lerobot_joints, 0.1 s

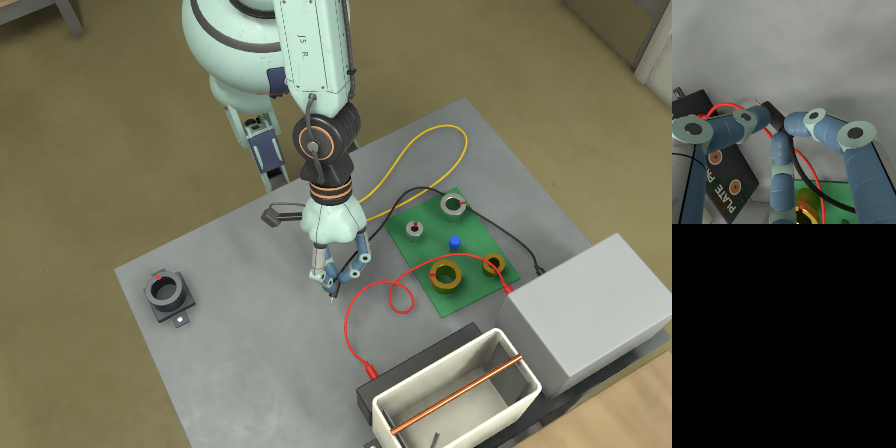R joints 16 30 115 -56 5 -83, 501 -172 78, 38 -21 -90, -46 80 -38, 11, tips 0 -21 146, 9 4 144, -9 4 144. Torso joints 274. Base. Camera 901 -347 1028, -44 20 -87, 49 87 -5
{"j1.pos": 15.6, "j2.pos": 29.5, "j3.pos": 115.5, "j4.pos": -55.5, "j5.pos": 4.5, "j6.pos": -82.7, "grip.pos": 8, "thumb_x.pos": 0.0, "thumb_y.pos": -21.0, "thumb_z.pos": 146.3, "index_x.pos": 8.9, "index_y.pos": 4.1, "index_z.pos": 144.1, "middle_x.pos": -9.4, "middle_y.pos": 3.9, "middle_z.pos": 143.8, "t1.pos": 273.9, "forward.pos": 0.0, "left.pos": 0.0, "turn_left.pos": 0.0}

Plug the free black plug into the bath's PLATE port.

{"j1.pos": 17.5, "j2.pos": 30.8, "j3.pos": 114.7, "j4.pos": -54.2, "j5.pos": -4.2, "j6.pos": -95.2, "grip.pos": 0, "thumb_x.pos": 0.0, "thumb_y.pos": -21.1, "thumb_z.pos": 146.3, "index_x.pos": 1.8, "index_y.pos": 3.7, "index_z.pos": 141.1, "middle_x.pos": -2.9, "middle_y.pos": 3.1, "middle_z.pos": 140.8, "t1.pos": 274.0, "forward.pos": 0.1, "left.pos": 0.0, "turn_left.pos": 0.0}
